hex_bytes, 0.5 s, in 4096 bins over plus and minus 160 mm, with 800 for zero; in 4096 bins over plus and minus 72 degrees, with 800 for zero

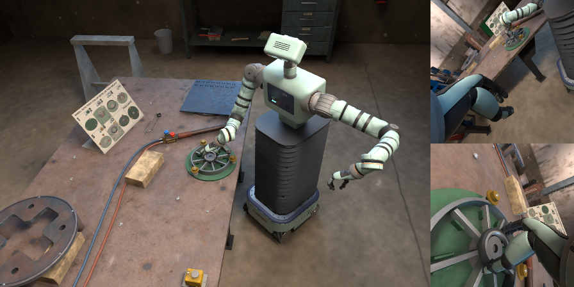R -115 1301 1347, -4 96 27, -100 -2 -9, 72, tips 13 -1 105, 20 83 106, 5 83 105. L 452 1119 925, 0 100 0, 98 0 -19, 19, tips 13 -24 104, 18 -56 106, 3 -55 105. Base. Camera 1361, -4 67 74, 100 7 0

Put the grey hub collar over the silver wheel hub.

7C580082D8028278004B4800800800800800800800800800800800800800800800C35800800800800800800800800800800800800
